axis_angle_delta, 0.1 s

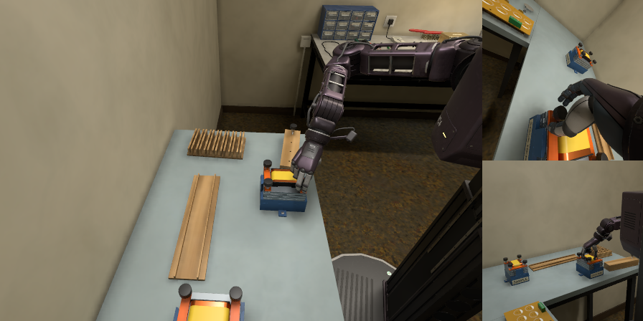R 392 92 120, 1 -2 -100, 22 98 -2, 40, tips 13 12 104, 20 65 105, 6 65 106, -8 34 55, -18 33 50. Base. Camera 382 652 662, 25 -71 -66, -94 -34 1

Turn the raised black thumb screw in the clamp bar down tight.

position: 0.4 -0.1 0.0; rotation: 0.03 0.04 1.00 21.4; gripper: 4.0; thumb: 0.0 -0.1 0.0; index: 0.0 -0.1 0.0; middle: 0.0 0.0 0.0; ring: 0.0 0.0 0.0; little: 0.0 0.0 0.0
base: 0.0 0.0 0.0
